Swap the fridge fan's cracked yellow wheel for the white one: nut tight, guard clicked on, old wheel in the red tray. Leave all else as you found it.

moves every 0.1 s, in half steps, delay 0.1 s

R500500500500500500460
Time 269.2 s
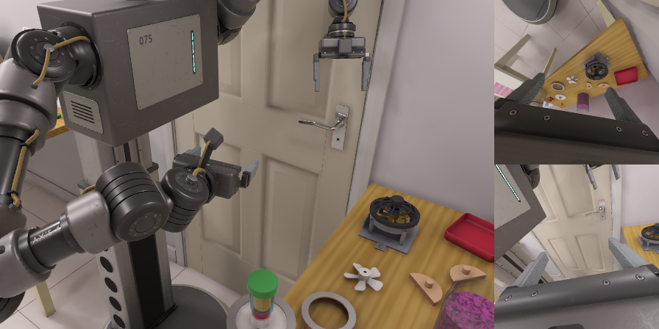C531 R490598423529520594595507469110e409601343 L560590498502592461600498500110e532491483

R504502501497500505460 L494504499501498504500e498496502
R512506500494502513460 L483512495502498510500e497490509
R529514501486508527500 L465528494505496519500e498490511
R547526503478514540500 L446544493509494531500e505502503
R559532501469522548500 L429564497517494540500e517530481
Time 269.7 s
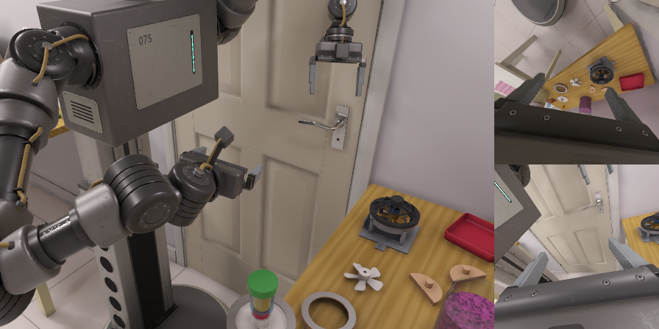C531 R494600424529532590591519464110e418598342 L553595497492593463599510503110e532490484

R562536498464528552500 L418580505522496545500
R560538494462536551460 L406592517526498548500
R554538493463540547464e593426497 L401590526528500546500
R545538491462546541500e582404493 L399586537527504544500e536612448
R539538488461548537500e580384495 L396580543527508542500
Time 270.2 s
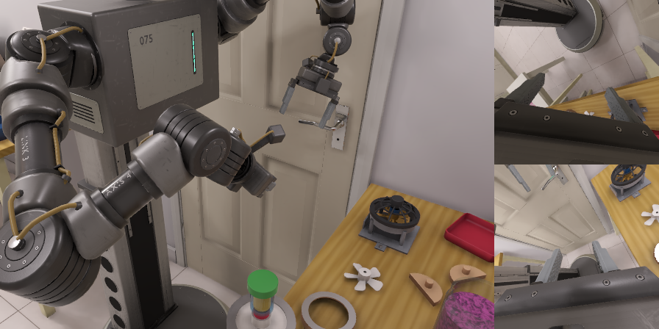C531 R508610422532568566563536432048e441583342 L531616501457589483589545511110e541510473

R532538485462552530500e580386507 L397574549525510541500
R530538483464554526500e585386523 L395568552523512539500
R523540480465558522500e587390539 L394560558521514539500
R519540479464560518500e594388554 L392552560516516538500
R515540477466562514500e594390570 L391542562512516539500
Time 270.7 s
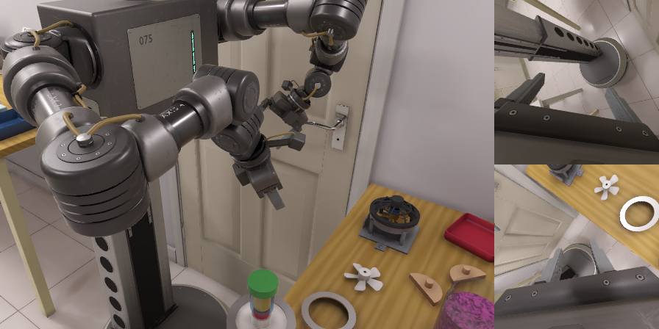C531 R515620418536590525517520404048e462556348 L505632514429570504570570513110e547540466

R515538477467562507500e598392590 L385536565510516539500
R513534480472552503500e581410588 L385526567506516539500
R512522484480540499500e561432577 L383518566502518540500
R507512491490524500500e534458549 L383510564497516541500
R501504496 L380502560491516542500
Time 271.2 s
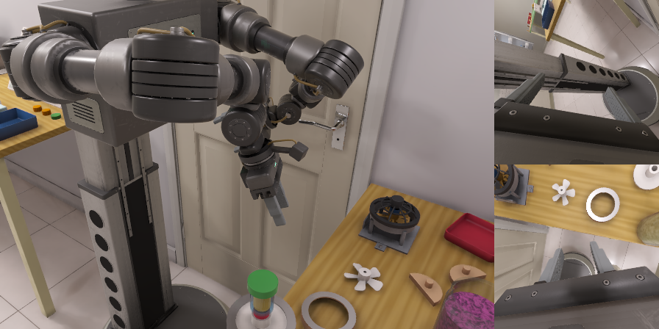C531 R519627414537593492478500402048e479536366 L477638530411542518544590507110e546573467

L381494556480512542500
R498500500500500500500 L378490550468510542500
L378494536453500536500e459634549
L381504515437490524500e445638558
L387516512447478511500e433644576
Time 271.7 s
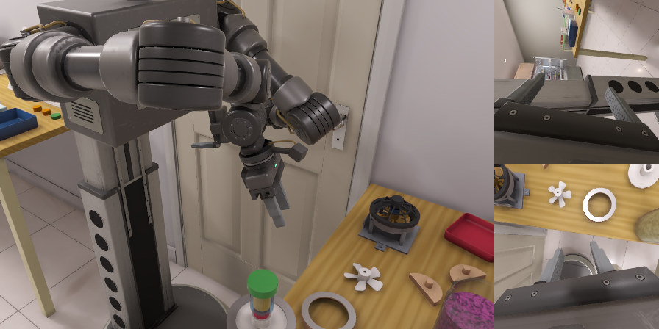C531 R519627414537593491477500403048e480536367 L447637540402518512514596475110e537606477

L396522523477472498500e443634600
L406512546511476494500e432622608
L410492567536482498500e424608608
L413470585547492504500
L413454589552496510500
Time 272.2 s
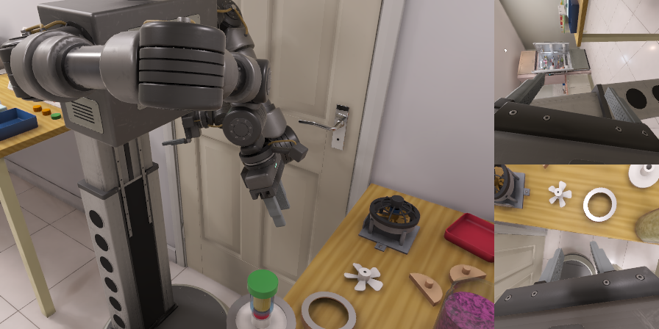C531 R519627414536593491477500403048e480536367 L423638553402518497518597486110e519634502

L419442588551500512500
L429434585549504512500
L439434575543506513500
L451440561534506513500
L463450547526506510500
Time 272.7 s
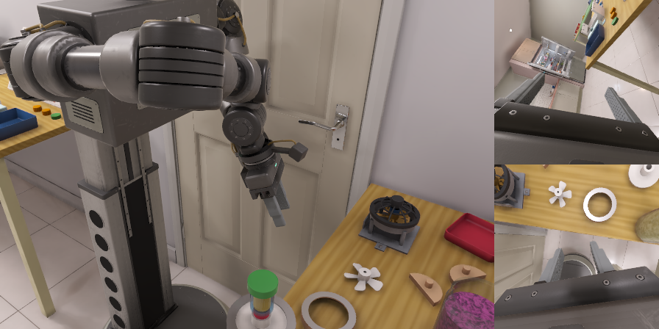C531 R519627414537593491477500403048e480536367 L406623572400507504508597524110e502645522

L472456537521504507500
L480468526515504506500
hold
hold
hold
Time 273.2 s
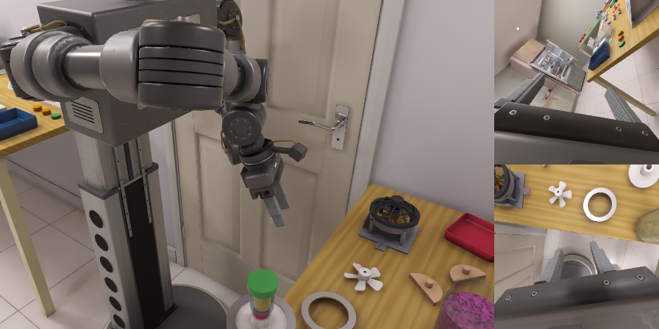C531 R518627414537593491477500403048e480536367 L402616578400503507505594534110e496647528

B501500501
B506500509
B514500522
L502498500 B524501538
R508504499 L506498497 B533502552
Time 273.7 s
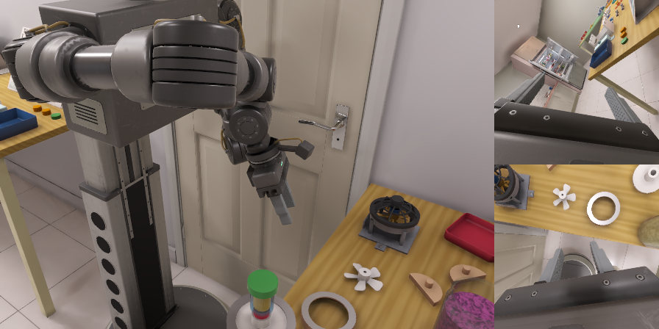C531 R526626416537593493482500402048e491536367 L400617573400503502503594534110e498647529

L506498497 B541502563
B547503569
R502500502 L502500500500498500500 B550503574
L498500500 B551504578
B548503574
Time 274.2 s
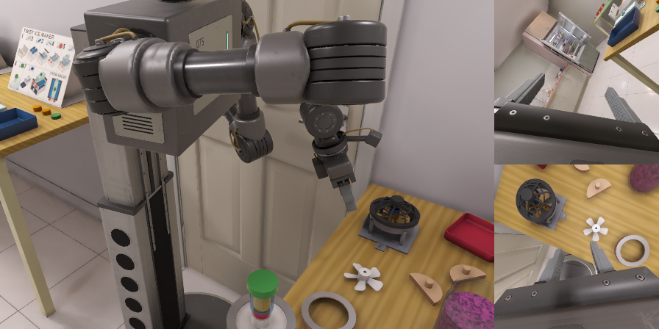C531 R563627432537593503507500400048e540536376 L402616552403503477494594534110e507647534

B545503570
B540502561
L498500501 B533502550
B523501535
R494498498 B513501520
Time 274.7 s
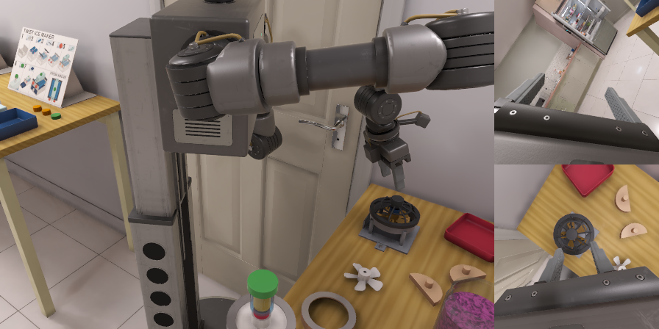C531 R589627451536593510527500404048e577536391 L407616537410502457487594532110e513647540

hold
R493498495 L494502500500502500500
hold
hold
hold
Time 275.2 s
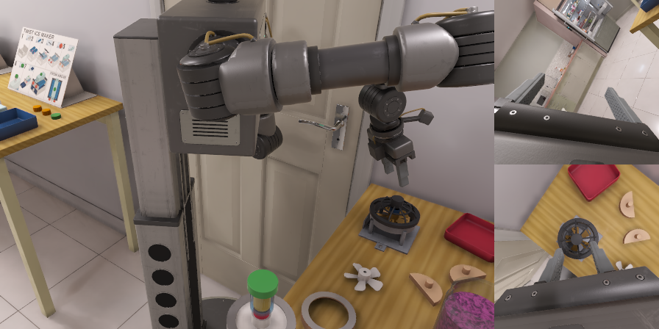C531 R589627451536593511528500404048e579536392 L407616536410502457487594532110e513647540

hold
hold
L498500499
hold
hold
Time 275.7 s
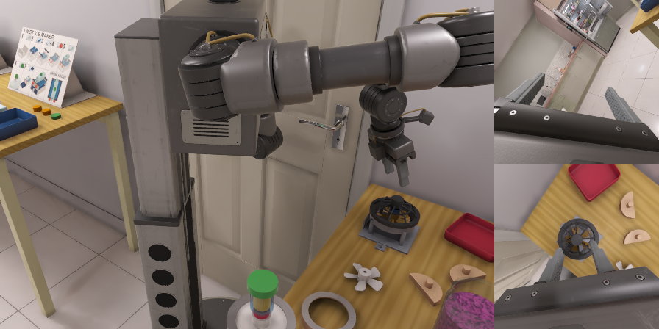C531 R589627452536593511528500404048e579536392 L407616536410502457487594532110e513647540

hold
E493501
E470506
E438514
E407520
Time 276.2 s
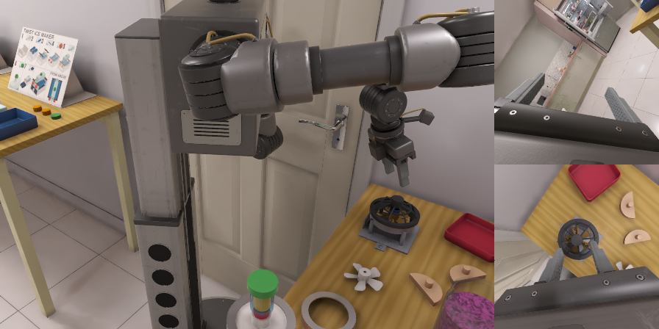C531 R589627452536593511528500404048e579536392 L407616536410502457487594532110e513647540

E390524
E395522
E420517
hold
hold
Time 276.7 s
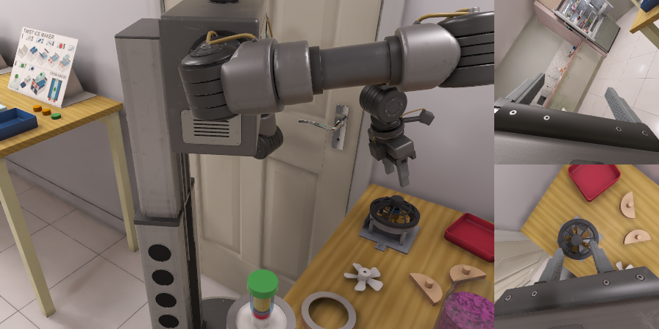C531 R589627452536593511528500404048e579536392 L407616536410502457487594532110e513647540

hold
hold
hold
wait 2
R502510501500496500500
R509524502500490500500
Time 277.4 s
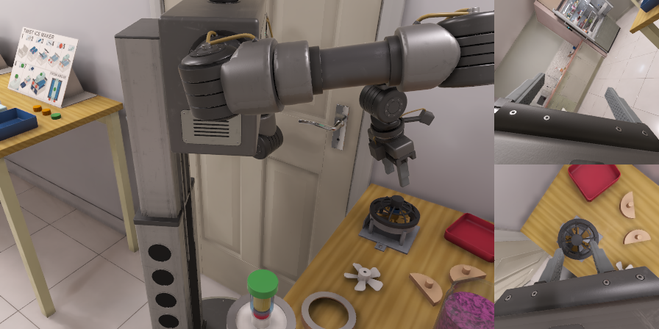C531 R589627452536593511529500404048e579536392 L407616536410502457487594532110e513647540

R518546506500482500500
R525564509500478500500
R520570508500484500500
R511564504500492500500
R503546503
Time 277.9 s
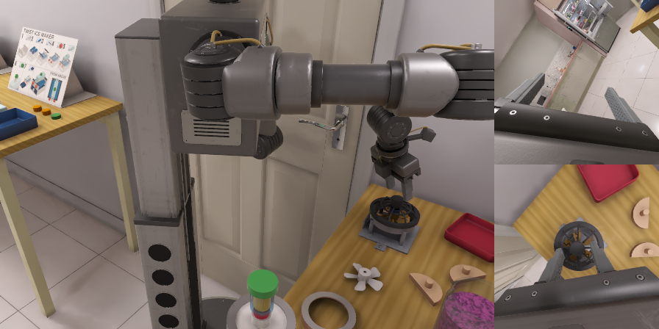C531 R594641453534593515541500409048e580550389 L407616536410502457487594532110e513647540

R498528500
R498512500
hold
hold
R500500500500500500460
R500500500500500500460
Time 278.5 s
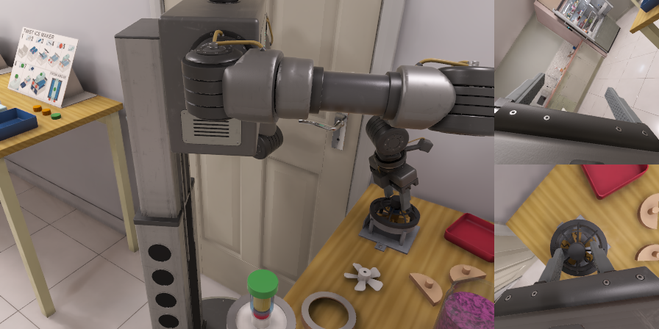C531 R594645454534593515541500409048e580554389 L407616536410502457487594532110e513647540

R500500500500500500460
hold
R500500500500500500466
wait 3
R498492500
R498486500
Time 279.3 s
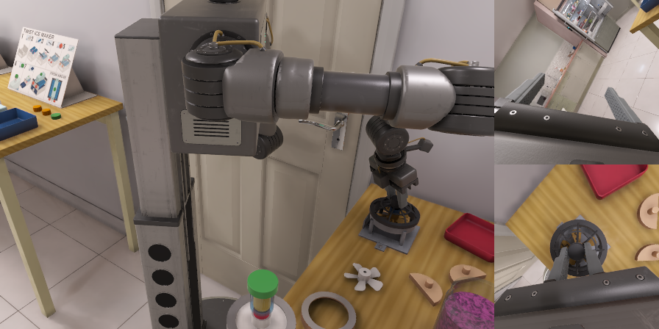C531 R594645453534593515541500409028e580554389 L407616536410502457487594532110e513647540

R498474500
R498462500
R498460500
R500470500
R502482500
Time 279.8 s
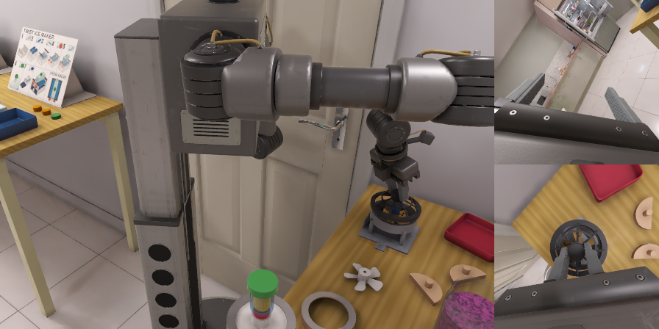C531 R593639454534593515541500409028e580548389 L406616536410502457487594532110e513647540

hold
hold
hold
R500488508500498500500e500484508
R501478522500496500500
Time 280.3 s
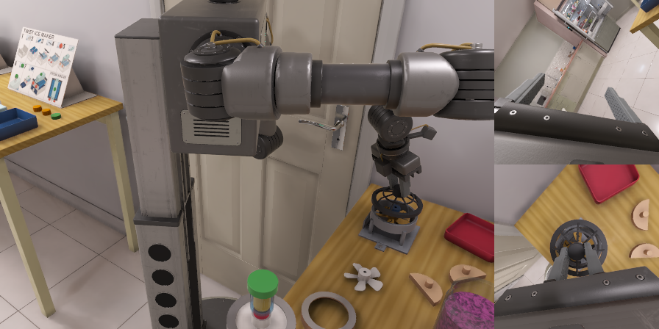C531 R593637454534593515541500409028e580546389 L407616536410502457487594532110e513647540

R502468551500492500500
R500464580500488500500
R501470609500484500500
R503482625500480500500
R509508627500474500500
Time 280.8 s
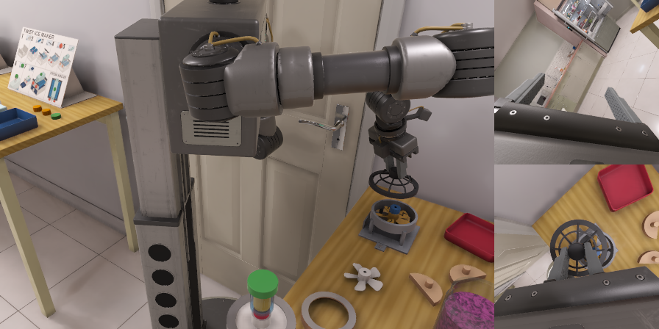C531 R594630471532593518550500413028e581542406 L407616536410502457487594532110e513647540

R517532615500470500500e499530582
R527564578502468500500e500548553
R533586535502468500500e501564514 Le500498500
R529594499502472500500e503572485
R521586483502480500500e501566479
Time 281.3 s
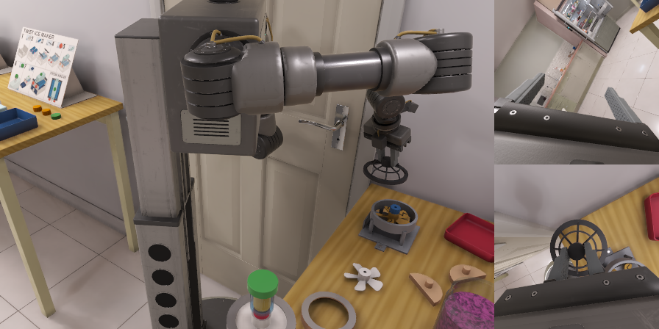C531 R599643491526593525570500429028e581554417 L407616536410502457487594531110e513647540

R508576484501490498500e500556482
R502566491e497548497
R500548498
R500532500
R500516498
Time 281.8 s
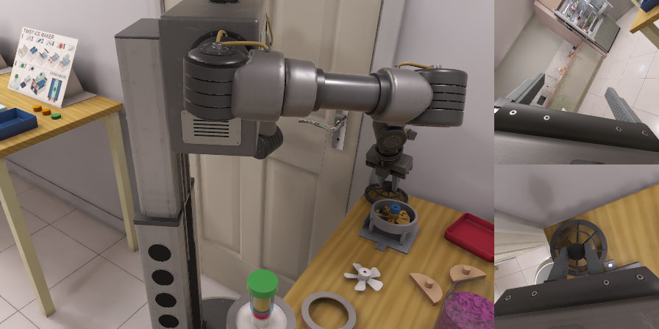C531 R601659489525593528575500433028e580565416 L407616536410502457487594532110e513647540

hold
hold
hold
hold
R500500500500500500520
hold
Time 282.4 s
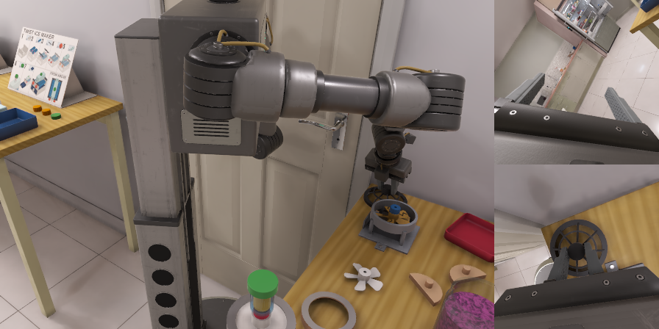C531 R601660489525593528575500433028e580565416 L407616536410502457487594532110e513647540

hold
hold
hold
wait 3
R500488500
R500472500500504502500
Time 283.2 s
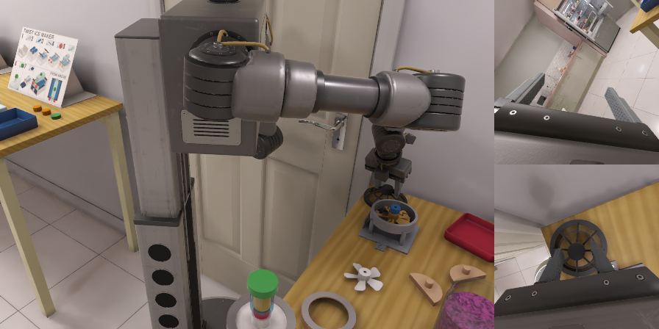C531 R601660489525593528575500433048e580565416 L407616536410502457487594532110e513647540

R500456500505526511500
R500450498509552520500
R499448494513578528500
R498450490512592532500
R496456484512602534500
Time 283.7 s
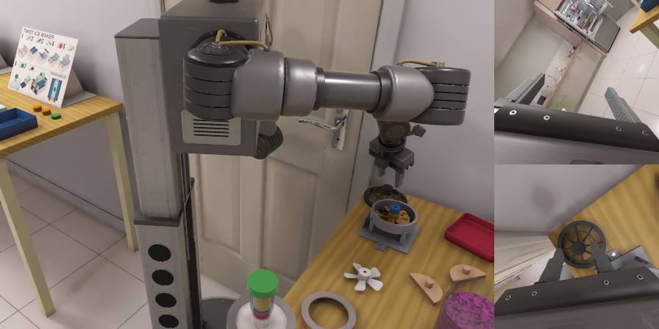C531 R601649488522594525543513411048e581561414 L407616536410502457487594532110e513647540

R495464479512604532500e501494496
R493472471509606531500
R492476467507604529500e501490494
R493482461506606527500e502474489 Le500498500
R491488455506604525500e505464486
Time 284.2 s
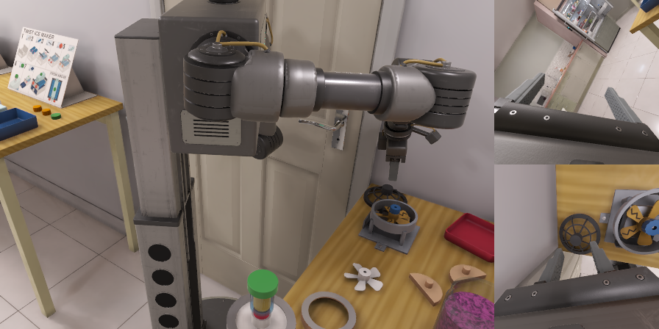C531 R600641482515598517455522414048e581558412 L407616536410502457487594531110e514646539

R488494447504606524500e503466477
R487494445501608522500e503466477
R488500439501608520500e499476471 Le500500502
R487506435498608519500e500484467
R486510431498610517500e500484463
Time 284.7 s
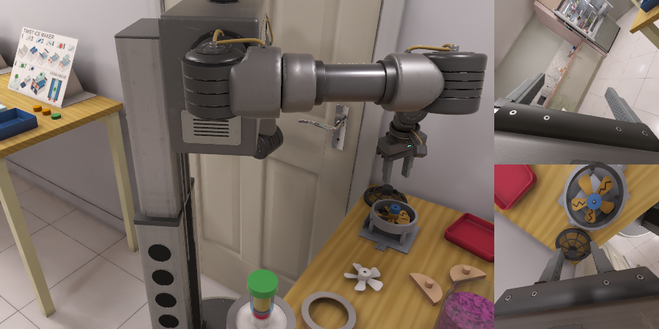C531 R597640469508599509402509483048e581552405 L407616536410502457487594532110e513647540

R484518432495608515500e498494467 Le500500498
R486522440495602512500e498496474
R488528449494592510500e498504482
R493530471496566507500
R497536486497536505500
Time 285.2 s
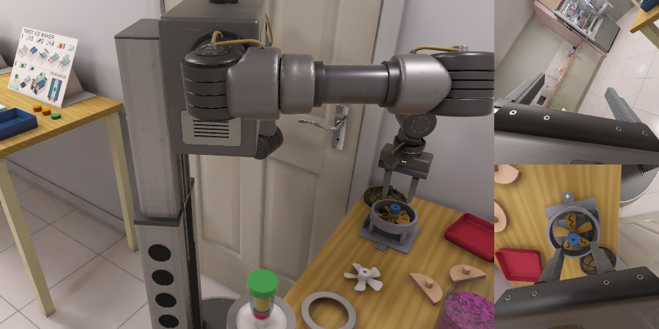C531 R594645454501600501423500563048e581552399 L407616536410502457487594532110e513647540

R499534496499514502500
R500528498498504500460
R500514500500500500460
R498506500500500500460
R500500500500500500460
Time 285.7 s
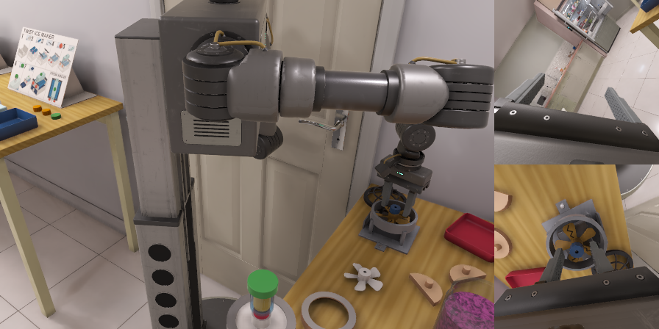C531 R593652453500600500429500571033e581556400 L407616536410502457487594532110e513647540

hold
hold
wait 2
R500500500500466500500
R500500500500428500500
R500500500500396500500e501474512
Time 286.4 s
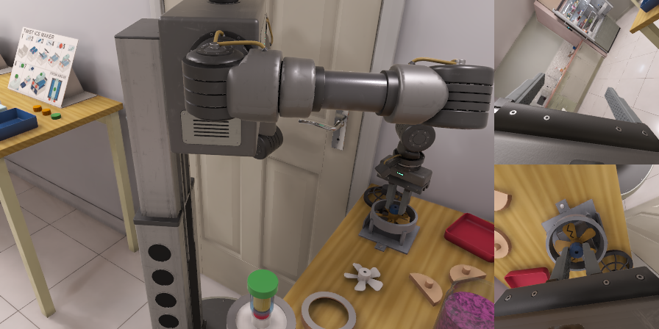C531 R593652453500600500421500561023e581555400 L407616536410502457487594532110e513647540

R500500500500386500500
R500500500500380500500
R500500500500376500500e500466516
R500500500502374500500
R500500500500376500500
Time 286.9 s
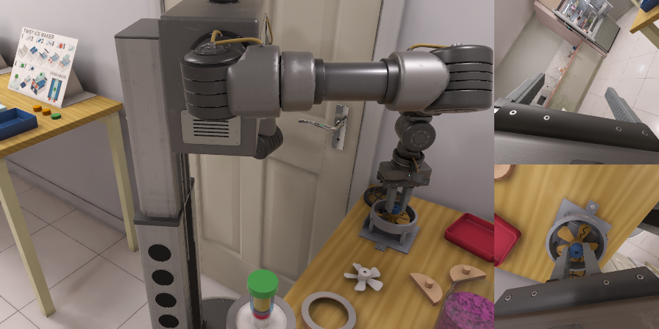C531 R593652453500600500405500468023e581548404 L407616536410502457487594532110e513647540

R500500500500378500500
R500500502502376500500e497470521
R500500502500374500500
R500500502500376500500e498482509
R500500502500376500500e500494498
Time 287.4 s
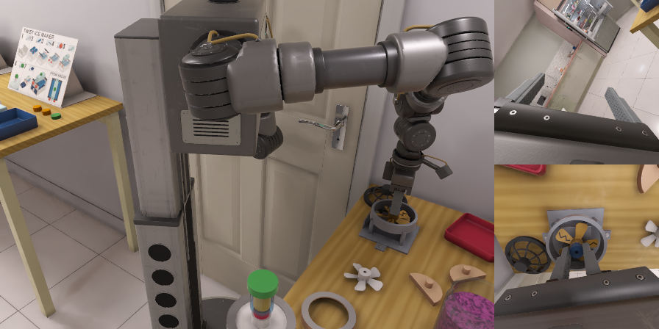C531 R593651453500600499480499402023e581541408 L407616536410502457487594532110e513647540

R500500502500376500500e501502494
R500500502500374500500
R500500502500378500500e500500500
R500500502500376500500e501506496
R500500502500376502500
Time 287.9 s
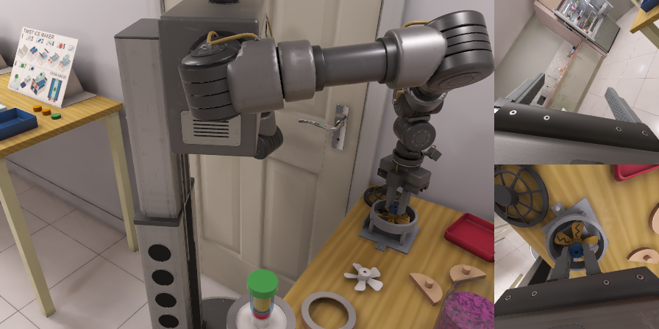C531 R593651453500600500575499434023e581541408 L407616536410502457487594532110e513647540

R500500502500376500500e500498500
R500500502500378500500e500500500
R500500502500378500500e501508496
R500500502500376500500
R500500502500378500500e500500500
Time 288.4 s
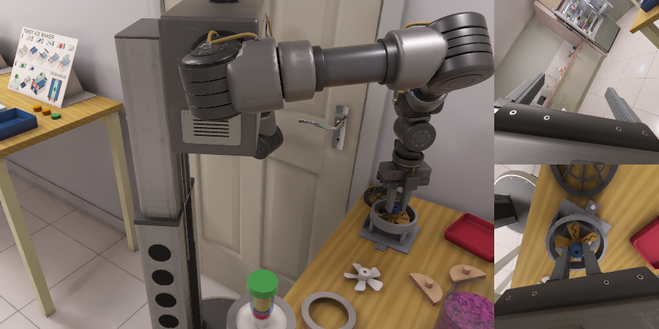C531 R593651453500600500595500532023e581541408 L407616536410502457487594532110e513647540

R500500502500378500500
R500500502500378500500
R500500502500382500500
R500500502500404500500
R500500502500434500510e492470535
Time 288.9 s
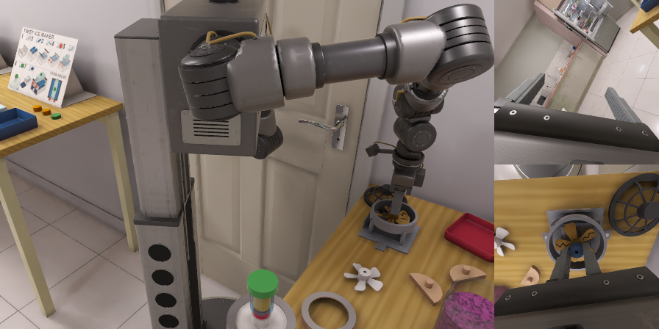C531 R593651453500600500523500597023e580537411 L407616536410502457487594532110e513647540

R500500502500464500500
hold
hold
R501500498500506500500
R499500496500536500500
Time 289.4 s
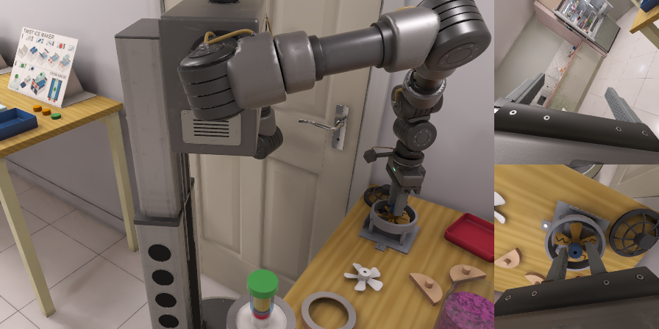C531 R593651454500600500500500600033e579534415 L407616536410502457487594531110e513647540

R500500498500572500500
R500500500500602500500e508532471
R500500500500616500500
R500500500500622500500
R500500500500622500500
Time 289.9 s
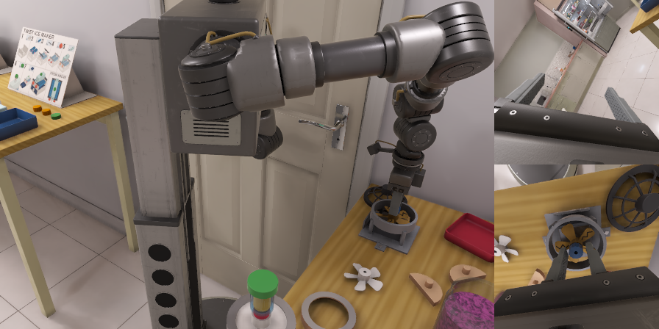C531 R593651453500600500566500575033e581540409 L407616536410502457487594532110e513647540

R500500500500622500500
R500500500500622500500
R500500498498624500500
R500500498500624500500
R500500500500624500500
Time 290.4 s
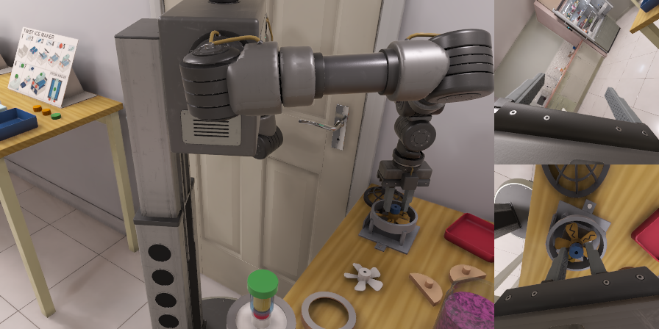C531 R593651453500600500598500480033e581548404 L407616536410502457487594532110e513647540

R498500500500622500500
R500500502500622500500e499518494
R498500500500622500500
R500500500500622500500
R500500500500624500500
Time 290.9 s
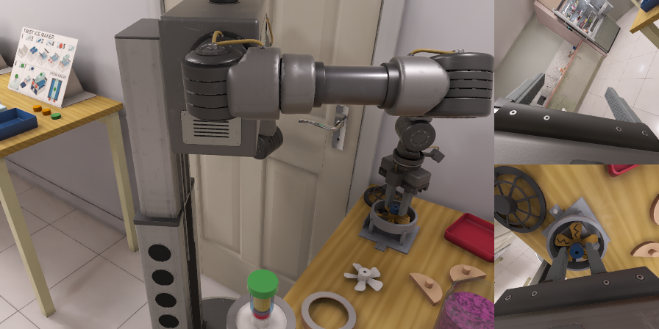C531 R593651454500600500532500405033e581554400 L407616536410502457487594532110e513647540

R500500500500622500500e501524496
R500500500500624500500e499512496
R500500500500624500500e500500500
R500500500500624500500e500494502
R500500500500622500500
